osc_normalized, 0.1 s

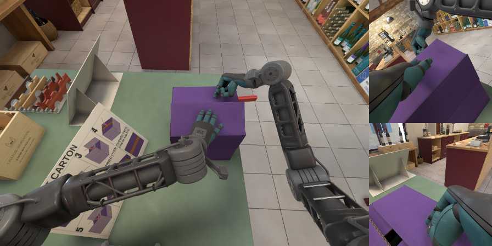R 569 -337 250, -2 56 -83, 100 -4 -5, 0, tips 21 44 80, 16 54 126, 6 43 74, -10 40 67. L 414 -191 248, 12 -12 -98, -71 68 -18, 30, tips 56 -104 75, 27 -143 96, 6 -155 100, -18 -145 97. Base. Head -25 58. Camera 223 -30 755, 48 -22 -85, -42 -91 0

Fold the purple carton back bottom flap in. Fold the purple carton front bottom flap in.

[-0.002, -0.001, 0.002, 0.000, 0.000, 0.000, 1.00, 0.000, 0.000, 0.000, 0.000, 0.000, 0.000, 0.000, 0.000, 0.000, 0.000, 0.000, 0.000, 0.040, 0.008, -0.074, -0.041, -0.041, -0.015, 0.37, 0.000, 0.000, 0.000, 0.000, 0.000, 0.000, 0.000, 0.000, 0.000, 0.000, 0.000, 0.000, 0.000, 0.000, 0.000, 0.000, 0.000]
